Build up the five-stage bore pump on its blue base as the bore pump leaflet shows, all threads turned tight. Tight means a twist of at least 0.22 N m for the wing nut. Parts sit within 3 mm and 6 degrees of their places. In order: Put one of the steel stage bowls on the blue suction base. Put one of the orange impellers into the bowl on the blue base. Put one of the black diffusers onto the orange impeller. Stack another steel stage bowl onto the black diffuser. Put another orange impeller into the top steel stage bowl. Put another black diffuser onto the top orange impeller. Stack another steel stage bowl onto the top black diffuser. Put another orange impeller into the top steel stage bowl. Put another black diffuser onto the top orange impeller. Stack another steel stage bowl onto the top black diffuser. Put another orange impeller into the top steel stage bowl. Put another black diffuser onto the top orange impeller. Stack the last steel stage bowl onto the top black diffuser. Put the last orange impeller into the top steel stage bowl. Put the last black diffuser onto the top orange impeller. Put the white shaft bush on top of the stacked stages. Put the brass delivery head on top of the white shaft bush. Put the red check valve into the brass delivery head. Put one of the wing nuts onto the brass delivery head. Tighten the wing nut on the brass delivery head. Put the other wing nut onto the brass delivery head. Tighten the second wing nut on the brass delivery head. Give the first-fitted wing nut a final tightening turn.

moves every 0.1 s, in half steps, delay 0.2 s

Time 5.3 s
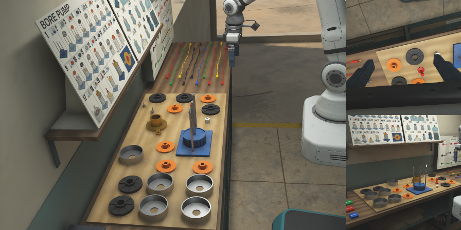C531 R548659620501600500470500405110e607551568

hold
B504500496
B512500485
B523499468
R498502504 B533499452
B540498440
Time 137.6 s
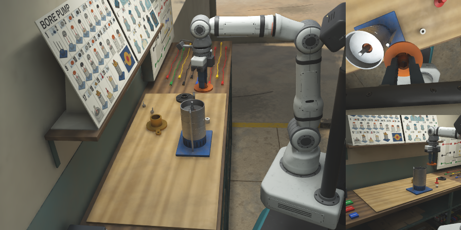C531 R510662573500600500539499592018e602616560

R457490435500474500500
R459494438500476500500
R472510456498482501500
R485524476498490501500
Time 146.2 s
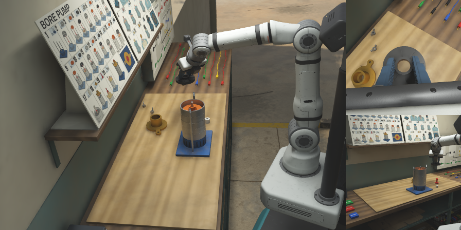C531 R494668615469576556587499550032e602616561

R507460401
R506472397
R506482394
R508492393
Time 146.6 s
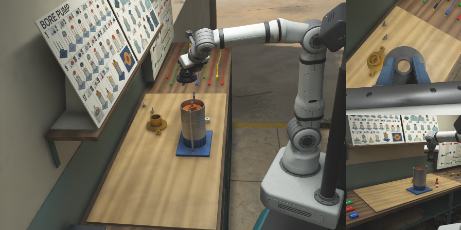C531 R495658594468576556586499551032e607616559

R506500391
R504508395
R505512402
R505518424
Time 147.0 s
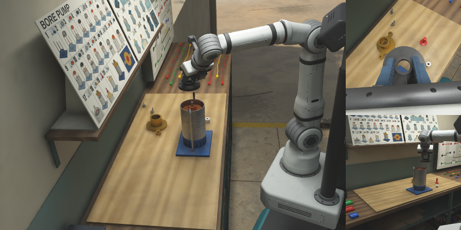C531 R497656572468576557586499551032e607616559

R502522449
R500520474
R500512490
hold
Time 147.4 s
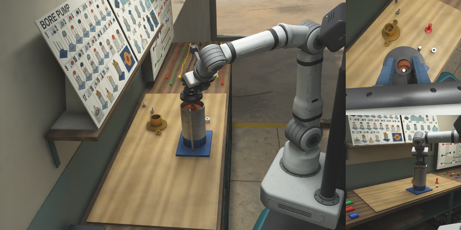C531 R497660557468576556586499551032e604616558

R500500500
hold
R500506500
R500520500
R500532500
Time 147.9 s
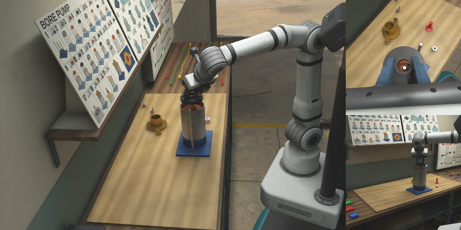C531 R497661557468576556586499551032e603616558

R500536500
R500534500
R500530500
R502524499
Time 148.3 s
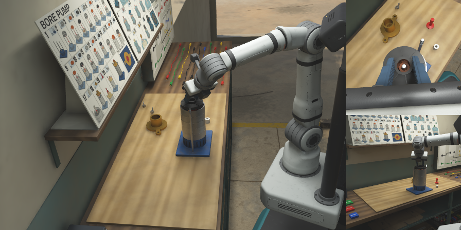C531 R497667557468576556586499551032e603616558

R502522499
R500516500
hold
R500502500
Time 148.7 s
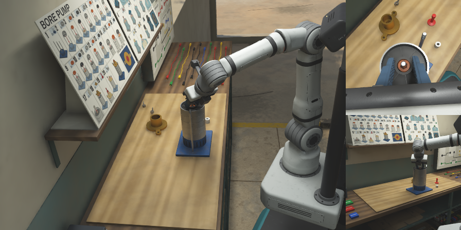C531 R498672557468576556586499551032e603616557

hold
hold
R500500500500500500510
hold
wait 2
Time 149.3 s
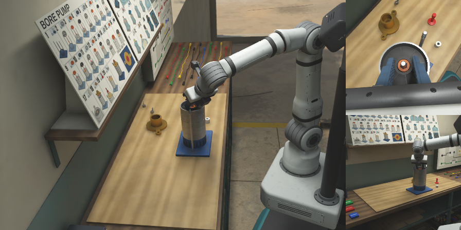C531 R497673557468576556586499551034e603616557

R503492495
R510478484
R519466485
R530462499
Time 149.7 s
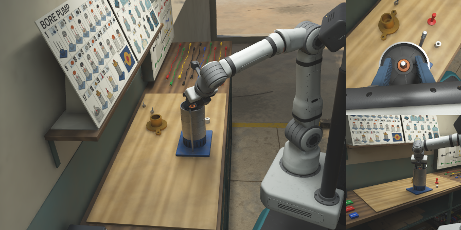C531 R498673556468576556586499551042e603616557

R542462523500500500493
R554464546
R560470567500498500500
R562476578
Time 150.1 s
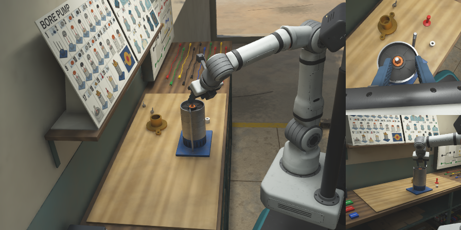C531 R504665556468576556586499551042e608616560

R557494582500498500500
R547520583
R531548575500498500500
R512572562
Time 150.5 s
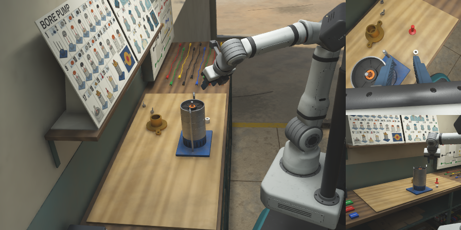C531 R515660569467576556585499552035e625618564

R497590547502498499500
R485596536
R483598530500498500500
R480600527
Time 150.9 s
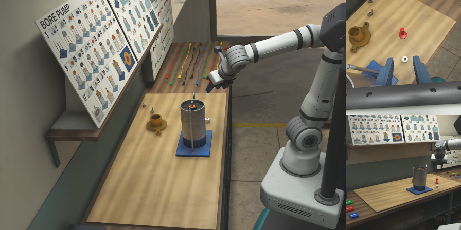C531 R520675585466576555584499554035e632619562

R482596525500498500500
R482588522
R487570521
R490552516
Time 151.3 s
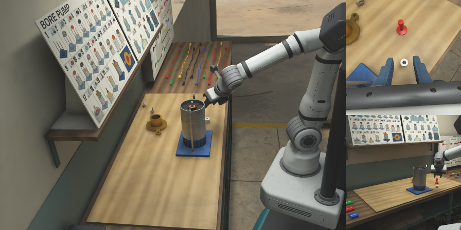C531 R516696591466576555584499555035e623617559

R495532509
R497514503
hold
hold
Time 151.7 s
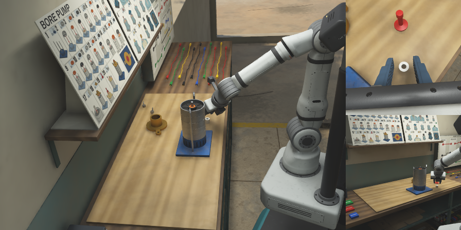C531 R514707595466577554584499555035e615616559

hold
R500512500
R500524500
R500528500
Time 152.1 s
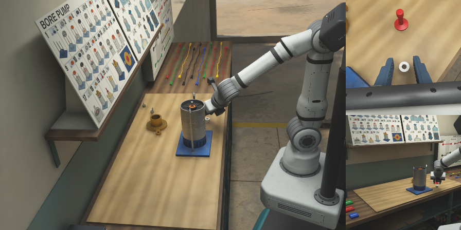C531 R513708595465576554584499555035e615616559

R500524500
R500514500
hold
hold
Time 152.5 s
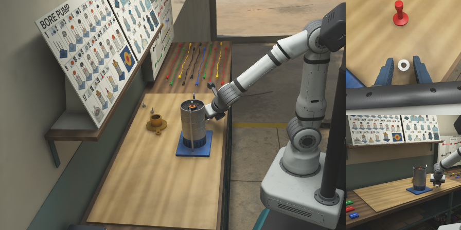C531 R513714595465576554584499555035e611616559

R500500500500500500465
hold
hold
hold
hold
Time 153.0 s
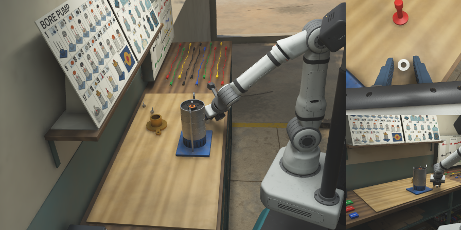C531 R513714595465576554584499555035e611616559

hold
hold
hold
R500488500
R502468499
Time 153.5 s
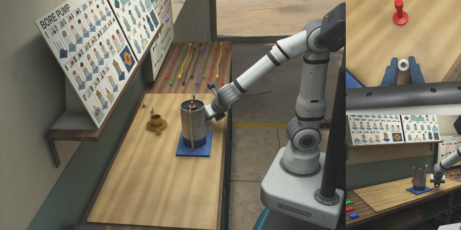C531 R513714595465576554584499555019e611616559

R505444493
R512422483
R517408473500498500500
R522398467
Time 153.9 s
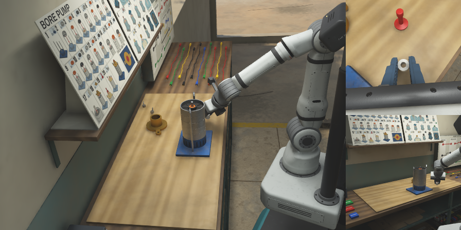C531 R514705594465576554584499555019e615616559

R518398462500498500500
R512398454
R495406444499498498500
R475416435
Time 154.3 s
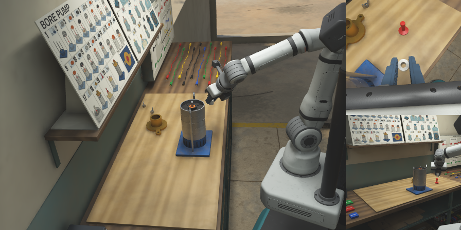C531 R518684586464576554583499556019e629618560

R454432429500498500500
R439446423500496500500
R432458424
R430470428
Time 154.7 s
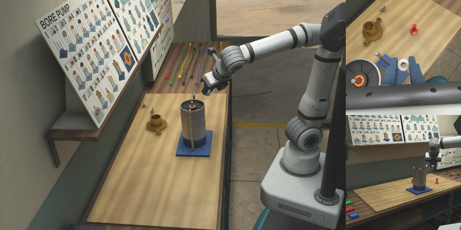C531 R512667572464577553582499557019e625618563

R442484442
R461502459
R481508480
R492506494
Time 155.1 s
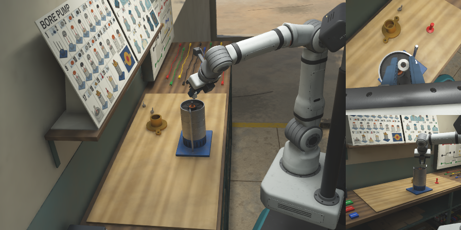C531 R499662558464577553582498558019e609616560

R499502498
hold
hold
R500502500
R500506500
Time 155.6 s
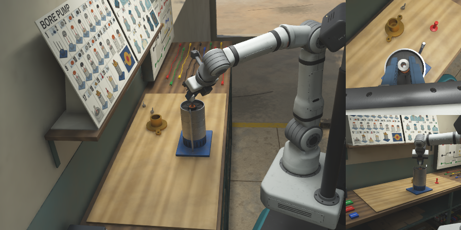C531 R497663557463577553581499558019e606616559

R500510500
R501510502
R501510502
R500510500
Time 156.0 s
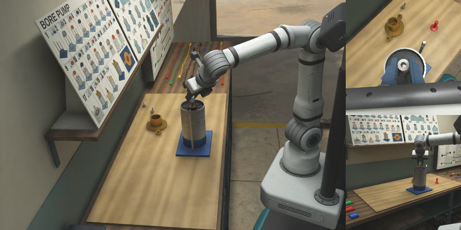C531 R497665557463577553581499558019e606616559

R500510500
R500510500
R500510500
R500510500
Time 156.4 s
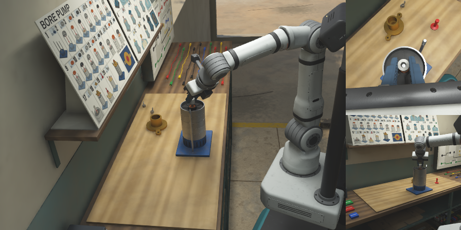C531 R497667557463577553581499558019e606616559

R500510500
R500510500
R500510500
hold
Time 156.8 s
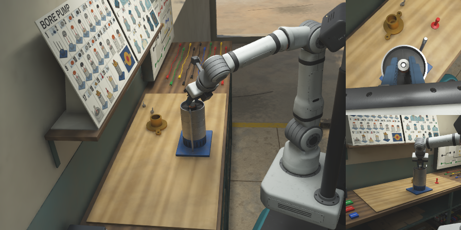C531 R497669557463577553581499558019e606616559

hold
R500500500
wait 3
R500500500500500500510
hold
hold
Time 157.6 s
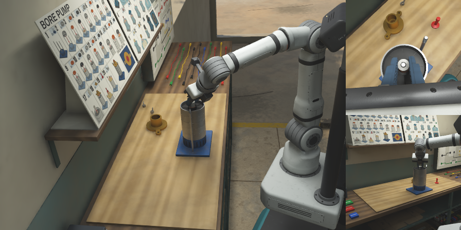C531 R497670557463577553581499558019e606616559

hold
R502496499
R507484489
R512470483
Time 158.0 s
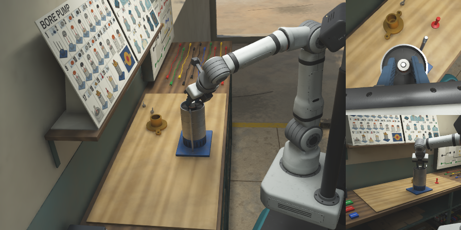C531 R497670557463577553581499558029e606616559

R500464497501498502500
R481466521503496503537
R457474551507492505500
R439484571512486508500
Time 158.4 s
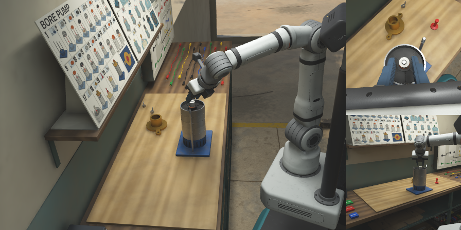C531 R499665555463576553581499559029e607616559

R430502581509480508500
R428522580508476506500
R430542573503474503500
R434560565499474498500
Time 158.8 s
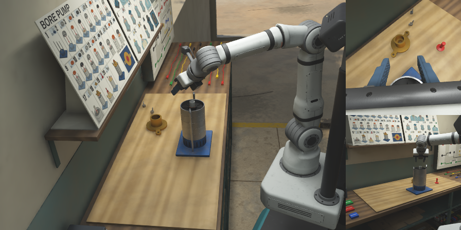C531 R485662570453571552574499567055e605616559

R438574556494474492500
R443582550490474488500
R444584546487474485500
R448586543488476482500
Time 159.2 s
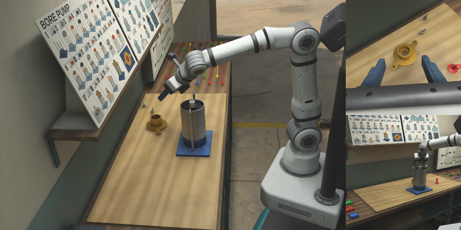C531 R472676583447574541560498580066e597617559

R454584538488482479500
R460576530489486480500
R472560520493492488500
R482544512
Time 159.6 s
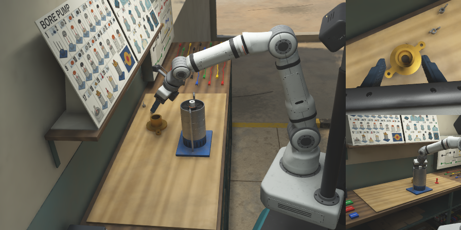C531 R461694592453584526547499588066e581620563

R494524505
R498508501
hold
hold
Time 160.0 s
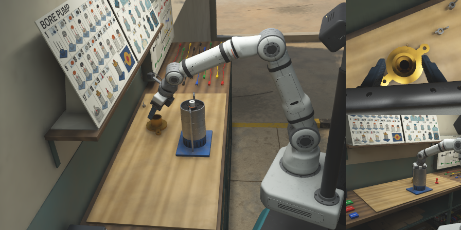C531 R458702594456587523545499589066e572623565

R500518500
R500534500
R500540500
R502532499
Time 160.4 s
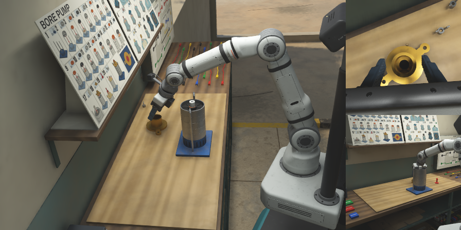C531 R458704594456587523545499589066e572623565

R502520499
hold
hold
R500500500499500498460
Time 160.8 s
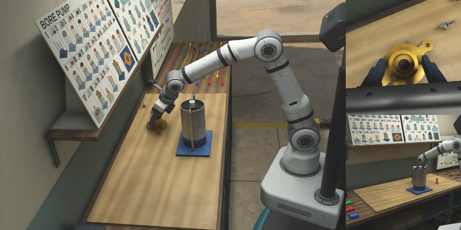C531 R458710594455587523545499589066e570624566

R500500500499500498460
R500500500500500500460
hold
R500498500500500500460
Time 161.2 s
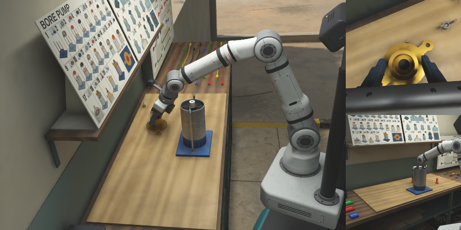C531 R458710594456587523545499589061e569624566

R500500500500500500460
R500496500500500500490
R503480500500500500490
R507458502500500500490
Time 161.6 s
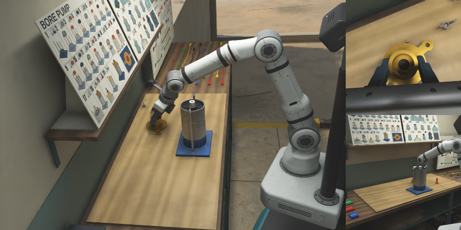C531 R458710594456587523545499589049e569624566

R525432505
R549414509501504502500
R567408512501506502500
R574410514500508500500
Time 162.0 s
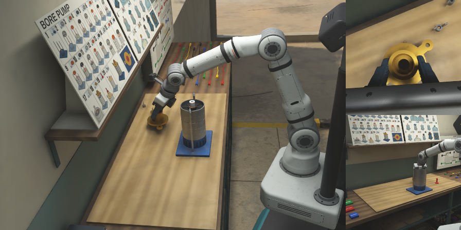C531 R461701595457587523545499589049e573622565

R575414516500510500500
R578414516501510502500
R580414515501510502500
R580414512500512500500
